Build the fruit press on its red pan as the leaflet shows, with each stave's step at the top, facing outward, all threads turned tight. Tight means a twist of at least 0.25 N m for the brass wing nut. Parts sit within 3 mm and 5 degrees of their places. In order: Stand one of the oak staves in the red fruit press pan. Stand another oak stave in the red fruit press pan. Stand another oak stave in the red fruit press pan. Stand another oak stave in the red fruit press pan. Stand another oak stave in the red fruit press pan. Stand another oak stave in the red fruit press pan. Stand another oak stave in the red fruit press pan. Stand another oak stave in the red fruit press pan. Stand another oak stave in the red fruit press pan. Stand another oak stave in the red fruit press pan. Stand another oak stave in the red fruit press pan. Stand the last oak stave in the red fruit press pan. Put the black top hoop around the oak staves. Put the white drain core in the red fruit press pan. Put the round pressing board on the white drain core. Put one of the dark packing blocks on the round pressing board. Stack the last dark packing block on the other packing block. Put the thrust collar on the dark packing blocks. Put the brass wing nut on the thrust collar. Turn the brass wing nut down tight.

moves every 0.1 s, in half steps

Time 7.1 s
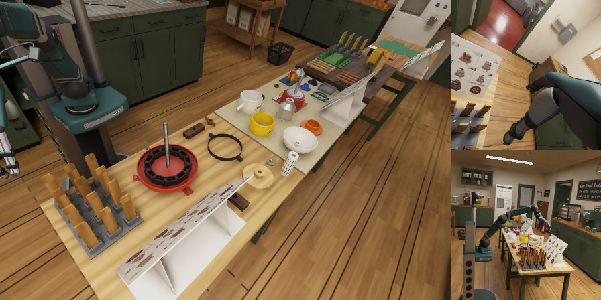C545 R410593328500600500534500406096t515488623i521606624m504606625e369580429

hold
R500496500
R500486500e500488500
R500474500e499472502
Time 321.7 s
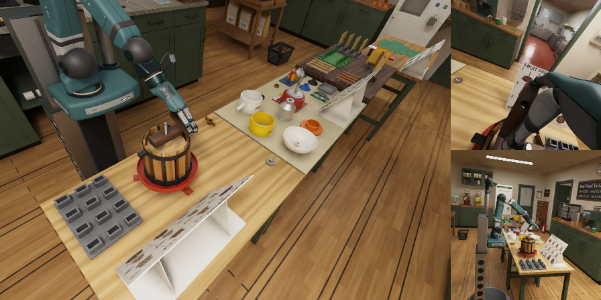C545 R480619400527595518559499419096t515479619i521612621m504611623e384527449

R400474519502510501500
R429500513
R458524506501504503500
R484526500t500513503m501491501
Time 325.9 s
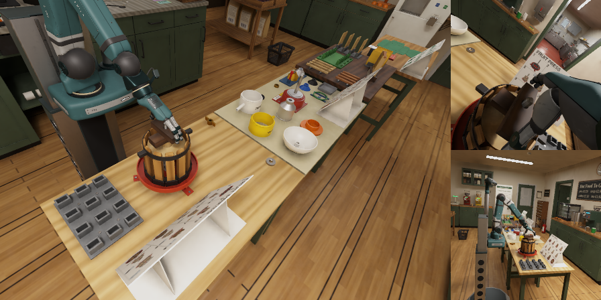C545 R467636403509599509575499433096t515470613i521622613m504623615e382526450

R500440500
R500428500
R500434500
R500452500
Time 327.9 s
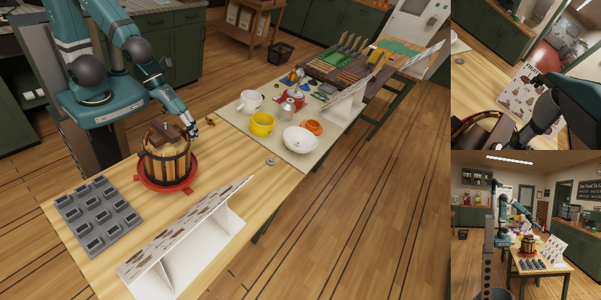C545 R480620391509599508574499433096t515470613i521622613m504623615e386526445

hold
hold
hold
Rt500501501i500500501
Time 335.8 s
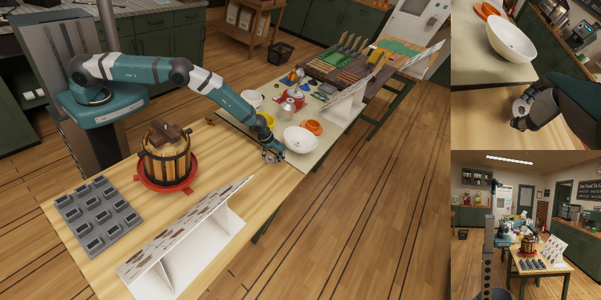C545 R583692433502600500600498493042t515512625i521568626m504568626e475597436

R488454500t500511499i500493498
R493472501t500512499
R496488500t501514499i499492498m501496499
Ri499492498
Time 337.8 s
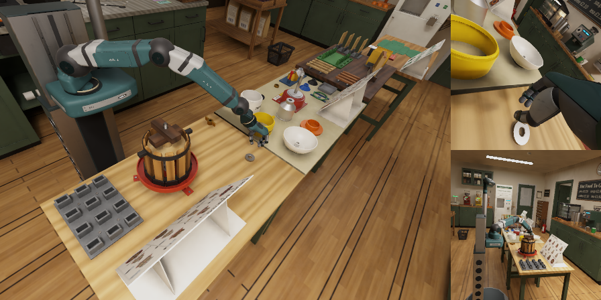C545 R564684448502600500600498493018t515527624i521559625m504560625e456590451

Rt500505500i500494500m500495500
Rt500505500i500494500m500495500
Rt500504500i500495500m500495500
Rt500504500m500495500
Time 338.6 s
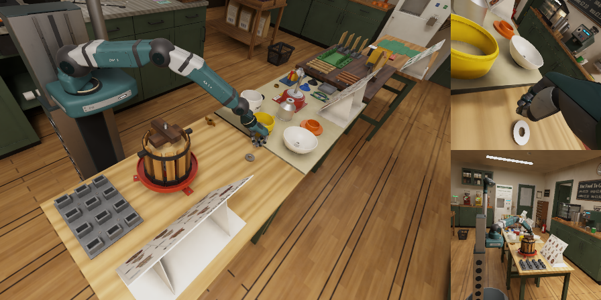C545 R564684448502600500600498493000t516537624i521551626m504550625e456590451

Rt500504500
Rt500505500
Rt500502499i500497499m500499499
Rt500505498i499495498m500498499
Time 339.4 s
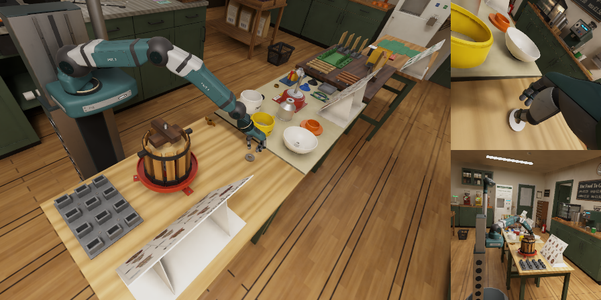C545 R560686440501600500599499489034t515523625i523572627m504570627e456588448

R480510461499506502500i499517498
Ri499508499m500509499
hold
Rt500499500
hold
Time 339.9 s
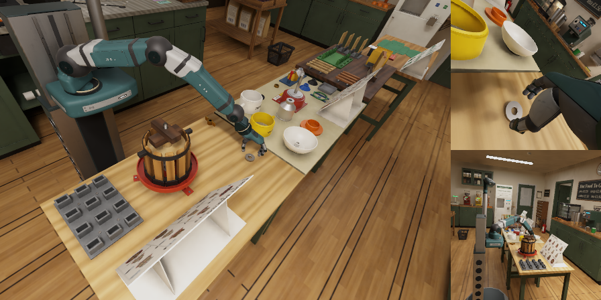C545 R558687437500600500599500488061t515508624i521584626m504584625e455587446

hold
R498518499
R498538499
R499548497
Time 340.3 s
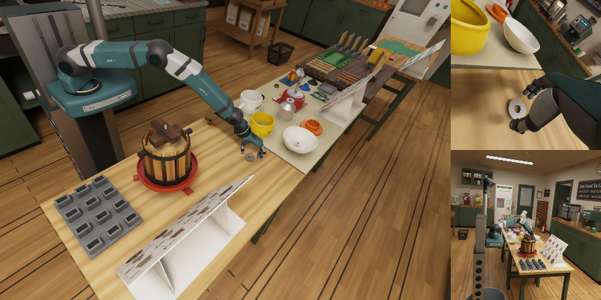C545 R558691437500600500599500488061t515508624i521584626m504585625e456589446

R501542498500500500500
R500524500
hold
Rm500501500
hold
Rt500506500i500496499m500495500
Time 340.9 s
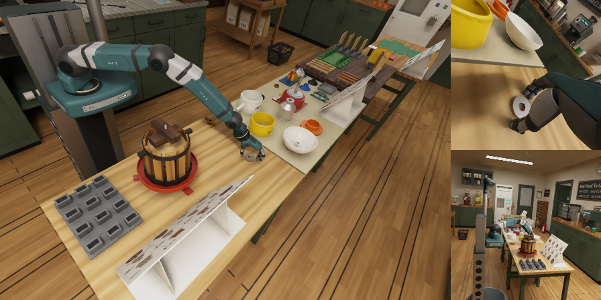C545 R558696437501600500599499487061t515508624i521584626m504585625e457593446

Ri500496500
Ri500495500
Rt500505500i500495500m500495500
Rt500504500i500495500m500495500
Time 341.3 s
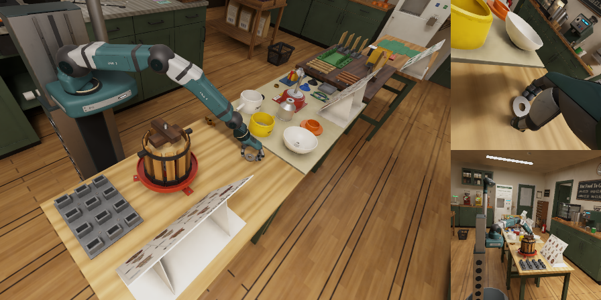C545 R558696437500600500599500487051t515513624i521579625m504578625e457593446

Rt500504500i500495500m500495500
Rt500504500i500495500m500495500
Rt500504500i500495500m500495500
Rt500505500i500495500m500498500
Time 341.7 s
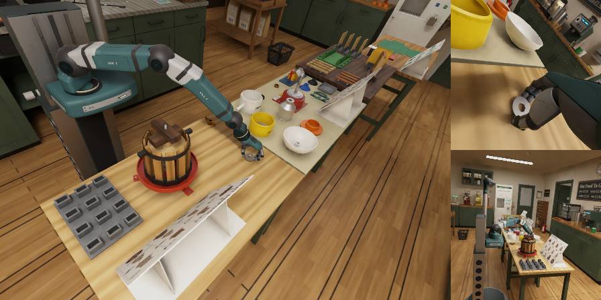C545 R558696437500600500599500487044t515515624i521574626m504574626e457593446

Rt501500500i500494500m500501500
R498506499t500501500i500499500m500499500
Rt500505499i500497499m500497499
Rt500509499i500495499m500496499
Rm500497499
hold
hold
hold
hold
R498508499
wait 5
R498500499
R498492499
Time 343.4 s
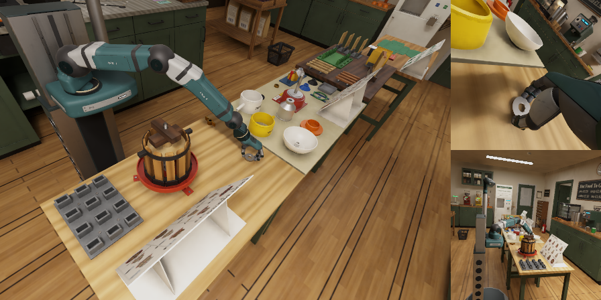C545 R558696437501600500599499487042t515516624i522573625m504573625e457593446

R500482500
R500478500
R500484500
R500492500
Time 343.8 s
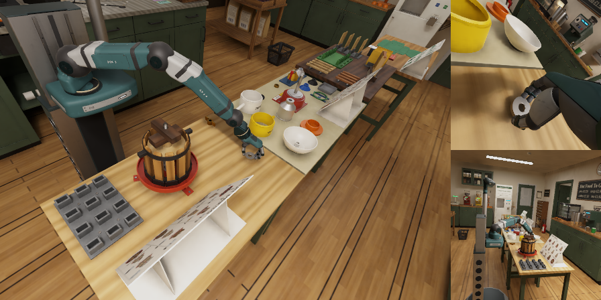C545 R558693437500600500599500487042t515516624i522573625m504573625e456591446

hold
hold
hold
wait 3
R498476499
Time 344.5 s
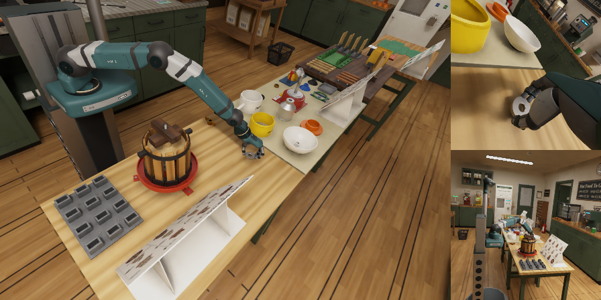C545 R558692437500600500599500488042t515516624i522573625m504573625e456591446

R500448500
R500416500
R500400500
R500390500
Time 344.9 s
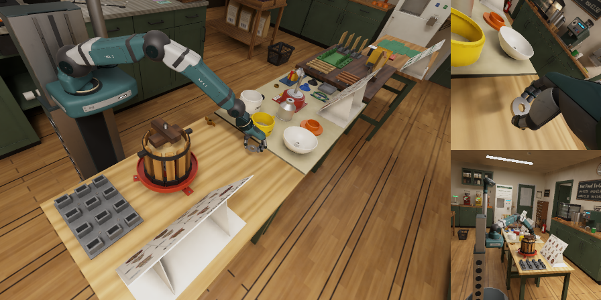C545 R558678437501600500599499487042t515516624i522573625m504573625e453581446

R498388499
R495388497
R485392494
R467398489502504501500
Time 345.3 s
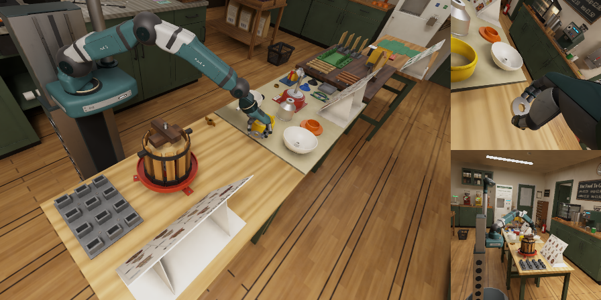C545 R557655436500600500599499487042t515516624i522573625m504573625e447568447

R451404482
R431422473500506500500
R416442466499508502500
R406458463501510503500
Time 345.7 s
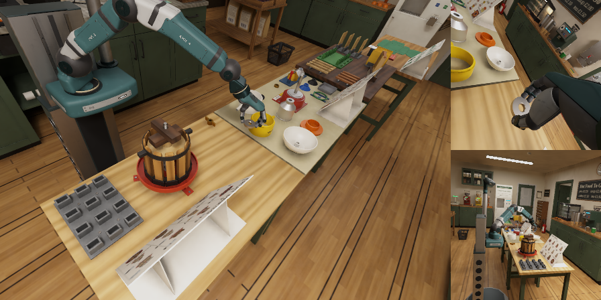C545 R544639431501600500599499483042t515516624i522573625m504573625e434552446

R400466462501510503500
R398472461499510502500
R397472458499512502500
R399474459501512503500
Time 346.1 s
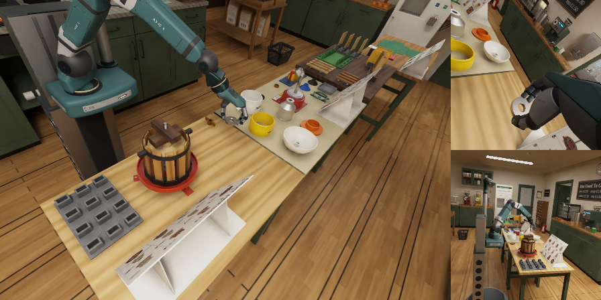C545 R523633424501600500597499476042t515516624i522573625m504573625e418539446

R399472459501514503500
R397472458501514503500
R397472458500514500500
R397474458500514500500
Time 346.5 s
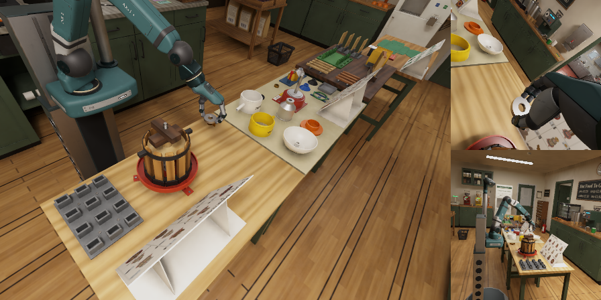C545 R503627416501600501594499467042t515516624i522573625m504573625e401531447

R398474457501516503500
R398472457501518503500
R398472457501518503500
R400472458500520500500
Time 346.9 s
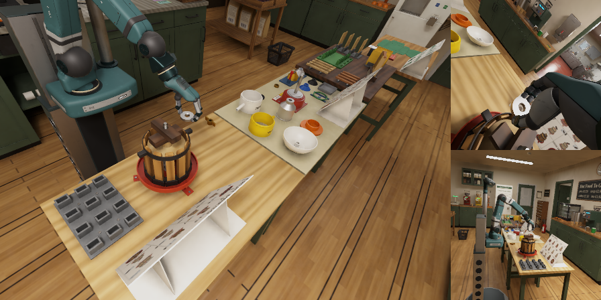C545 R482621409501600501590500455042t515516624i522573625m504573625e384527451

R407478462500520500500
R430498470499514502500
R455516477501508503500
R479516484501504503500
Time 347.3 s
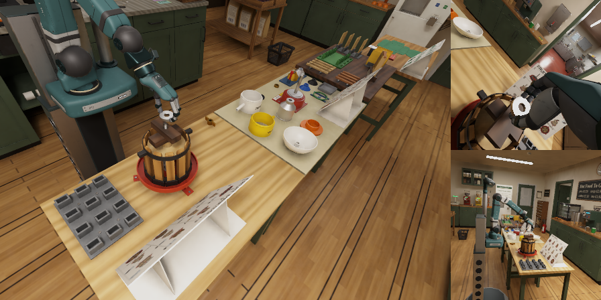C545 R468620404501600501584499447042t515516624i522573625m504573625e375526456

R491508491
hold
R498500499500500500500
hold
hold
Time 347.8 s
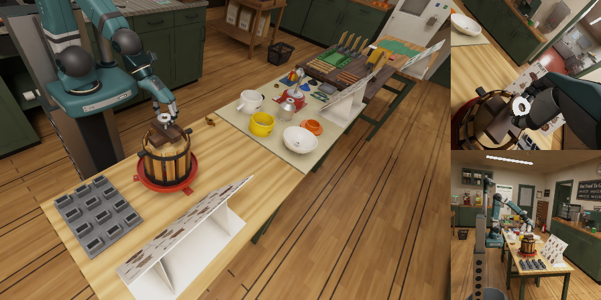C545 R467621403500600501584500446042t515516624i522573625m504573625e375526456

R500512500501504498500
R501524498504506497500
R501530498504506497500
R500530500501502498500
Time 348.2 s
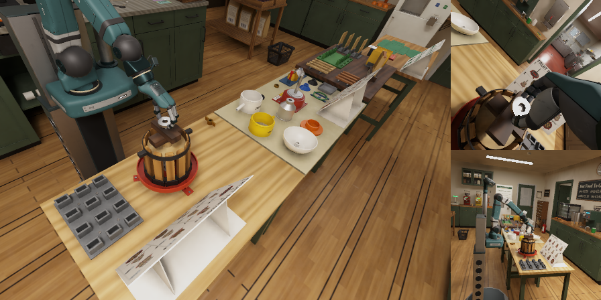C545 R467626402502600503582500443042t515516624i522573625m504573625e377526454

R499528502
R500526500
R500518500
hold
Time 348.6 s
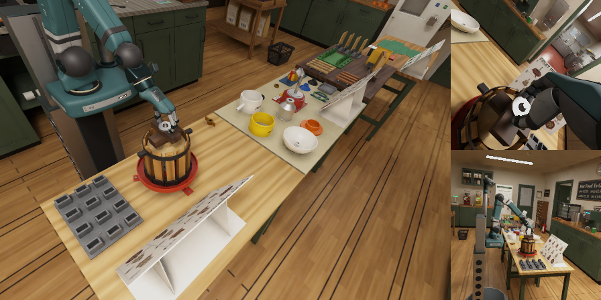C545 R467631403502600502582499443042t515516624i522573625m504573625e380526453

hold
Rt501506499i499496499m500498500
R500498500t500502500i500499500m500499500
R500496500t500499500i500501500m500501500
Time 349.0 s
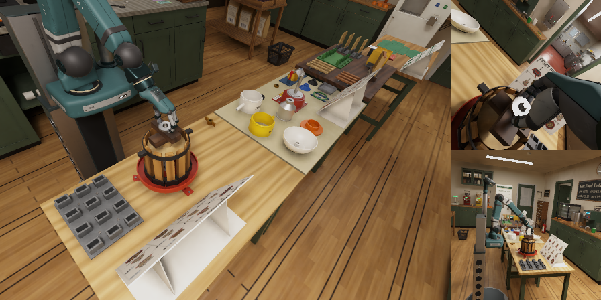C545 R467631403502600502582499443043t515515624i521573626m504573625e380526453

R500494500t500497500i500503500m500503500
Rt500495500i500505500m500505500
Rt500490500i500512500m500511500
Rt500494500i500510500
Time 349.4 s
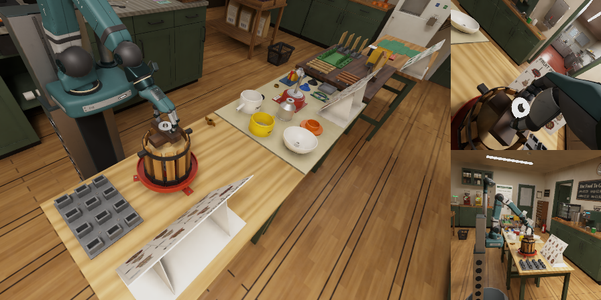C545 R467630403502600502582499443054t515510624i521579626m504579625e379526453

Rt500498500
R500496500t500503500i500499500m500499500
R500476500t501509500i500494500m500496500
R501456503t500504500i500497500m500497500
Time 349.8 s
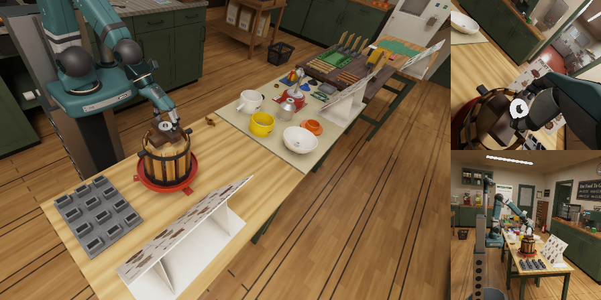C545 R467627403502600502582499443055t515512624i521581626m504582625e378526454

R505452516497492501500t500509500i500496500m500497500
R514466536496484503500t500499500i500501500m500500499
R528506561494472503500m500501500
R538544583492462502500m500501500
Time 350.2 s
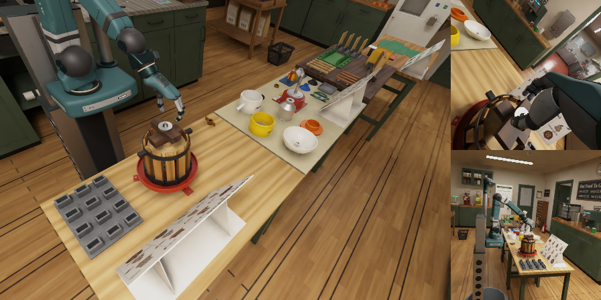C545 R470622409501600500588499452052t515514624i521581626m504581625e375526456

R543568600489456503500
R545574608487452502500
R545574612488452500500
R546574615488452500500
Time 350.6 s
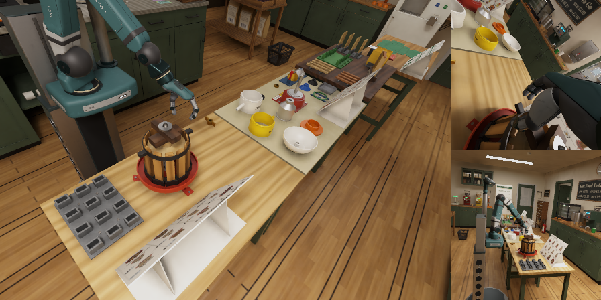C545 R479638431501600490599498487055t515512624i521582626m504582625e385527453

R544576614489454499500
R544576614488454498500
R543576616488454498500
R543574616488456498500
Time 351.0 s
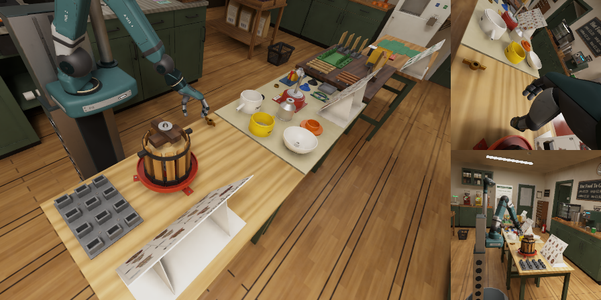C545 R489653452506598482598498520055t515512624i521582626m504582625e402531454

R543574616489458496500
R541576615489458496500
R542576613490458494500
R542576613488460493500
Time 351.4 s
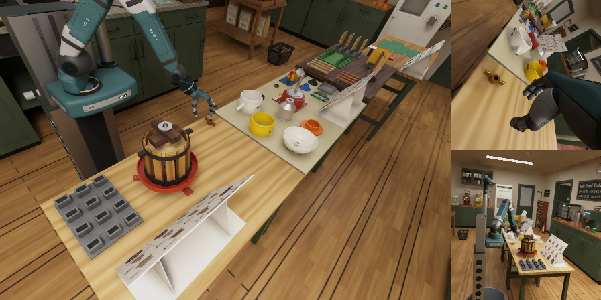C545 R498668473514596476588499547055t515512624i521582626m504582625e420540462

R539574611490462494500
R535570605490466494500
R528556585492472493500
R519540561494480494500
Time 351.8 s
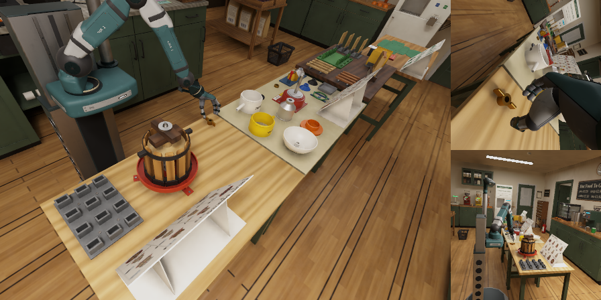C545 R505680490522594473577500564055t515512624i521582626m504582625e433552472

R509520533
hold
R500500504
R498500503500500500500
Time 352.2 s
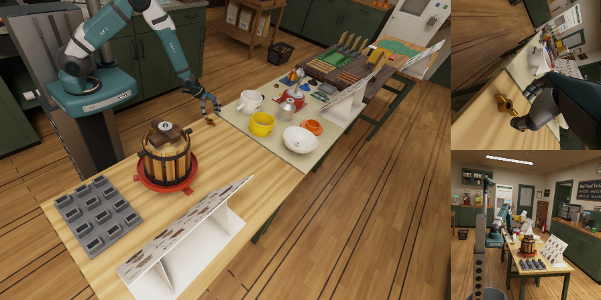C545 R506682494525593473574500567055t515512624i521582626m504582625e435554474

hold
hold
R498516503500500500500
R497532505500498500500
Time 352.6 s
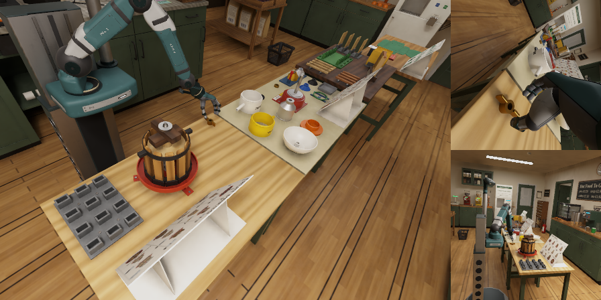C545 R506685495525593473574500568055t515512624i521582626m504582625e435555475

R497544505
R498544503
R497542501
R499534502
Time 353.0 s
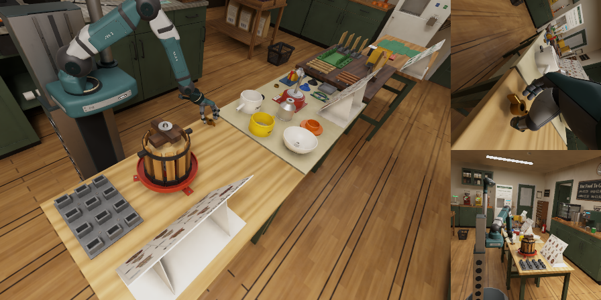C545 R505693495525593473573500568055t515512624i521582626m504582625e440561476

R500520500
hold
hold
hold
Rt500505500i500495500m500495500
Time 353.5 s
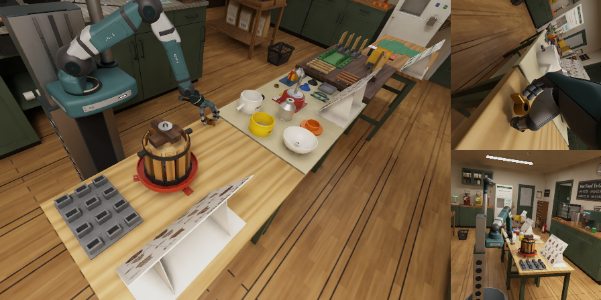C545 R505695495525593473573500568055t515512624i521582626m504582625e441563477

hold
Rt500505500i500495500m500495500
Rt500504500i500494500m500495500
Rt500504500i500494500m500495500
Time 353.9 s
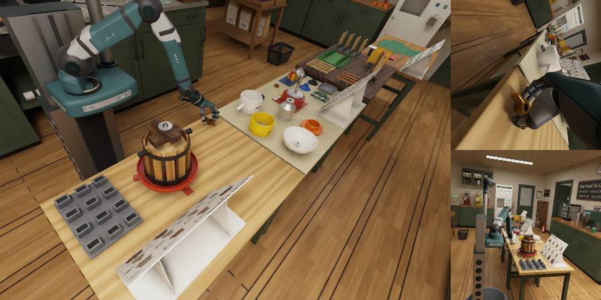C545 R505695495525593473573500568043t515518624i521576626m504576625e441563477

Rt500504500i500494500m500495500
Rt500504500i500494500m500495500
Rt500504500i500494500m500495500
Rt500504500i500494500m500495500
